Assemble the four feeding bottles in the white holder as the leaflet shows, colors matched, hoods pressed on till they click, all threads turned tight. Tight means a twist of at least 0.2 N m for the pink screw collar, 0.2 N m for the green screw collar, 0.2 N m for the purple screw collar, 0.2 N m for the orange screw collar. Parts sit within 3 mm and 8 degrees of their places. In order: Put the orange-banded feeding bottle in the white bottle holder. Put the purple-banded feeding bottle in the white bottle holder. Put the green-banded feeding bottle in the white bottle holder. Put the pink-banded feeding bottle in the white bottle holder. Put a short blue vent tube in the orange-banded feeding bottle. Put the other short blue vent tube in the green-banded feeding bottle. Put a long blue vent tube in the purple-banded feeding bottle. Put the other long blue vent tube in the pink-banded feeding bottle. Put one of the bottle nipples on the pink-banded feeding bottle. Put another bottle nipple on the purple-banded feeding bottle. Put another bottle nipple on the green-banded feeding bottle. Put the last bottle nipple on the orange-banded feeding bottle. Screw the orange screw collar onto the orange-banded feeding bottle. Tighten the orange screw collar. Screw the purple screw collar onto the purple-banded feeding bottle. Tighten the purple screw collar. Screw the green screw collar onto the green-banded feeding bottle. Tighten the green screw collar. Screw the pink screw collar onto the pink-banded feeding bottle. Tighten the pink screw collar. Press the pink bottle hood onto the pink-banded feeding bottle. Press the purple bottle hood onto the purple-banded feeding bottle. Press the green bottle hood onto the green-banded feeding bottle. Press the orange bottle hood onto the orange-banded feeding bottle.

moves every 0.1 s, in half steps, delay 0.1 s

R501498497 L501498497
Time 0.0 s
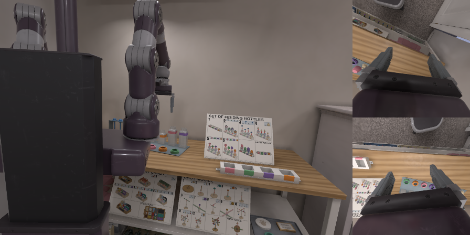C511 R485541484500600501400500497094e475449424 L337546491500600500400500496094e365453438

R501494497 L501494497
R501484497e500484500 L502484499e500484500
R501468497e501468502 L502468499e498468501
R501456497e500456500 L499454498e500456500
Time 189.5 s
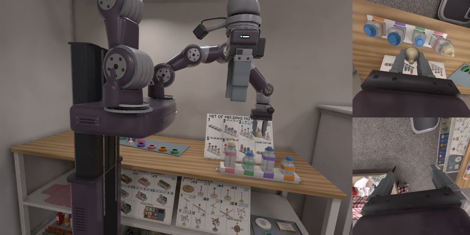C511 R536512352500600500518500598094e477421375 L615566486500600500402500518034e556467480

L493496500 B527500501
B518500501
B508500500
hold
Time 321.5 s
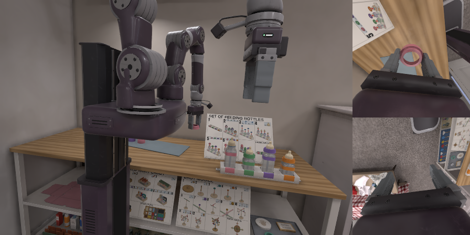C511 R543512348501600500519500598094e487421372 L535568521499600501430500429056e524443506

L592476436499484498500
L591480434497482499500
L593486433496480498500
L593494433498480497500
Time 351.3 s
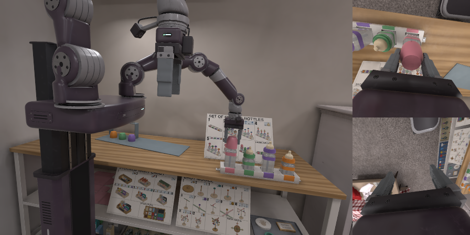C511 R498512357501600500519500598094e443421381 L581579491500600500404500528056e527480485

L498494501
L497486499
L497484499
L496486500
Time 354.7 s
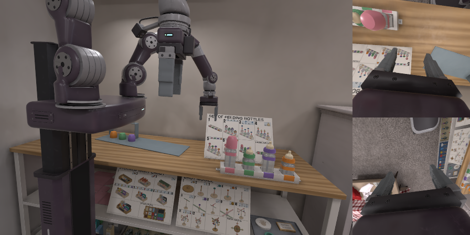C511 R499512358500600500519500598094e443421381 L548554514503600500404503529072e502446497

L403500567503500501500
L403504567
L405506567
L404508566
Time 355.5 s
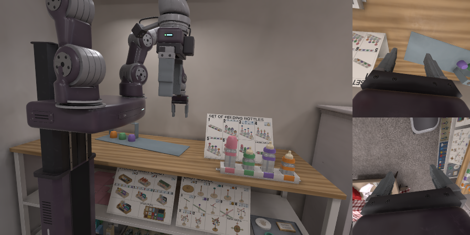C511 R499512358501600500519500598094e443421381 L509556541505600501404504529072e481441512

L406518564
L406520565504500502500
L407520566
L407522566504500502500
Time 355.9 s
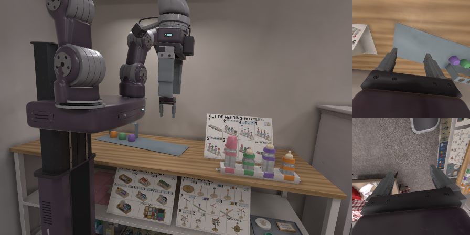C511 R499512358501600500519500598094e443421381 L490560555505600502404504529072e472443521

L407524566
L406526565504500502500
L406528564
L408530563504500502500
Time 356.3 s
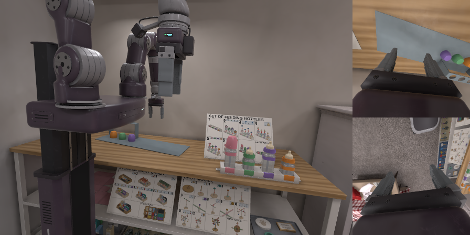C511 R499512358501600500519500598094e443421381 L471565568504600503405503530072e461449530

L409534562
L412536563504500502500
L411540561
L413544560505500504500
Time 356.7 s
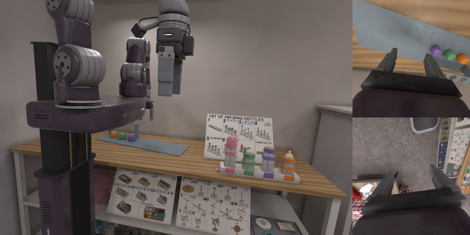C511 R499512358501600500519500598094e443421381 L452572582504600504405503530072e450458539

L414548559
L418554557
L423562554504500502500
L437572542
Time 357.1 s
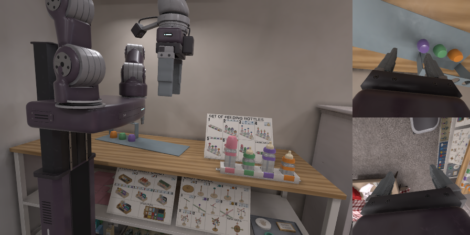C511 R498512358501600500519500598094e443421381 L434583594503600505405502530072e440472547

L454576532
L473566517
L489550505
L497526499
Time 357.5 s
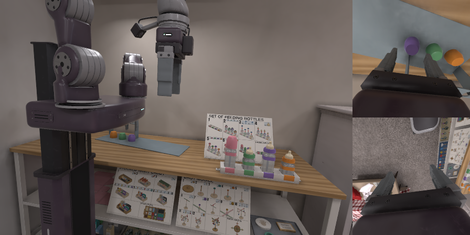C511 R498512358501600500519500598094e443421381 L424597601503600505405501530072e433490551

L501508497
hold
hold
hold
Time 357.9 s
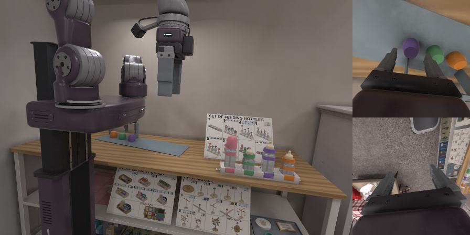C511 R498512358501600500519500598094e443421381 L423601601502600506405500530072e433493551

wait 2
L502498496
hold
L503498498
hold
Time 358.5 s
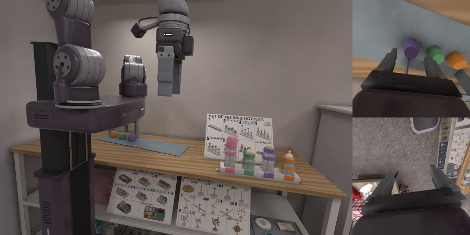C511 R498512358501600500519500598094e443421381 L423601601502600507405500530072e433493551

hold
L501516497
L501532497
L501542497
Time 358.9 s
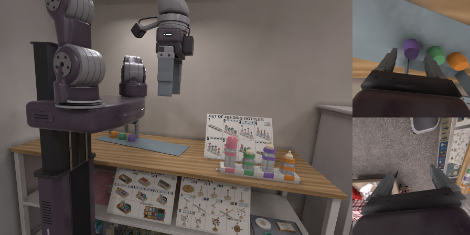C511 R498512358501600500519500598094e443421381 L424604601502600506405500530072e433494551

L500540500
L500534500
L502528499
L501522497
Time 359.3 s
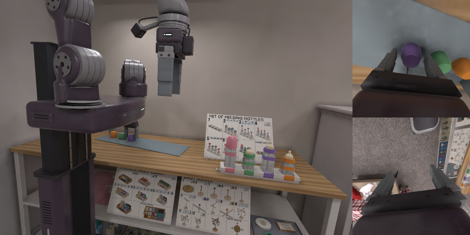C511 R498512358501600500519500598094e443421381 L424612601502600506405500530072e433503551

L502514499
hold
L502500499
hold
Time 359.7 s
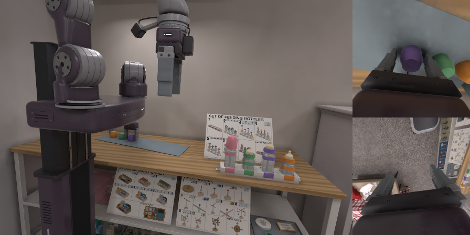C511 R498512358501600500519500598094e443421381 L424615601502600506405500530072e433507551

hold
L501498497500500500460
L501498497500500500460
L501498497500500500460
L501498497500500500490
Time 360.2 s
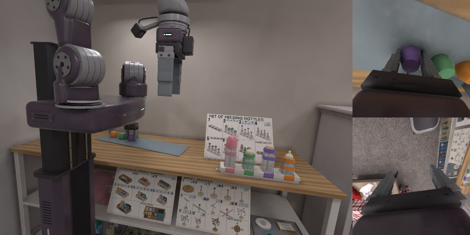C511 R498512358501600500519500598094e443421381 L424615601502600506405500530053e433507551

L501492497500500500490
L501464497500500500490
L502432499501500502490
L511412491
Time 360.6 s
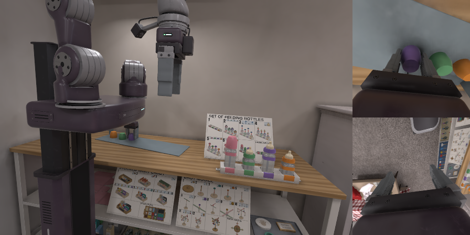C511 R498512358501600500519500598094e443421381 L424610601502600507405500530051e433504551

L525406479
L546412464
L566420451
L577430442496500498500
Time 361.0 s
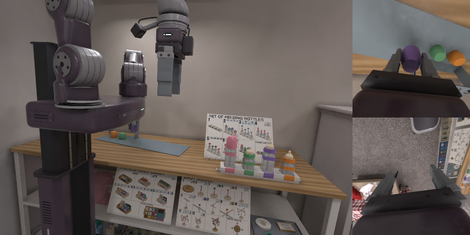C511 R498512358501600500519500598094e443421381 L430593596501600508405499530050e437484549

L582438436
L585446432
L587450433497502499500
L587454433
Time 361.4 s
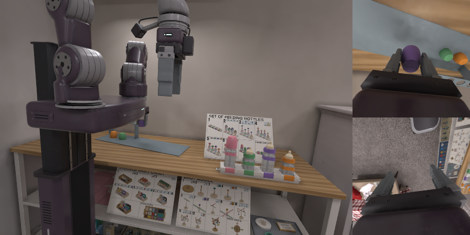C511 R499512358501600500519500598094e443421381 L448580584502600507405500530050e447466543

L589458432
L590462429496500498500
L590462429
L590464429
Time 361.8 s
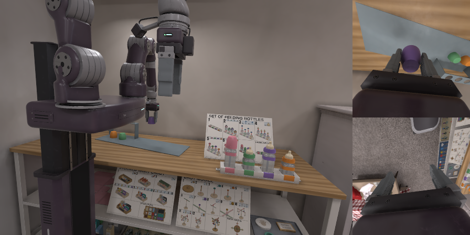C511 R499512358501600500519500598094e443421381 L466572570502600506405500530050e459455535

L591468430
L591470430
L591470428497500499500
L591472428
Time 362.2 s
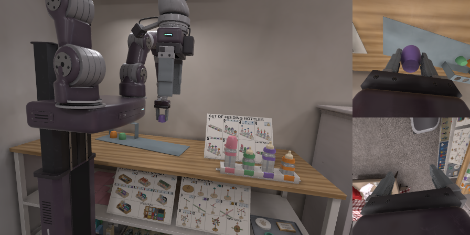C511 R499512358501600500519500598094e443421381 L485565557502600506405500530050e470447525

L591474428
L591476428497500499500
L591476430498500501500
L593478429
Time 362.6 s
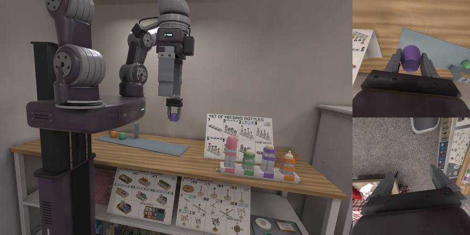C511 R499512358501600500519500598094e443421381 L505560542500600505405499530050e481443514

L593480429499502498500
L591482428
L591484428
L594486428
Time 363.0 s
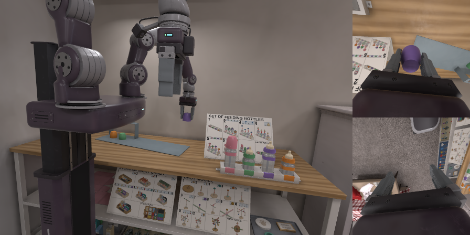C511 R499512358501600500519500598094e443421381 L524557528500600506405498530050e490442504

L594488428501500497500
L594488428
L591490428
L591494428
